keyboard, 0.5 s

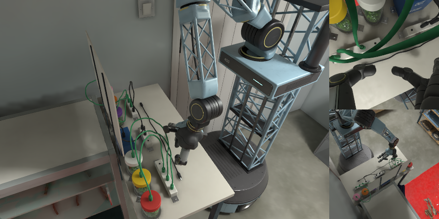R 61 751 576, -29 95 10, 1 -10 99, 36, tips 0 -31 158, 30 124 157, 0 28 160, -30 123 158. Camera 1678, 1 67 74, 100 -1 0

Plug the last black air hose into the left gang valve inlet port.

> d12 f37 s53 k2 q2 l14 x1
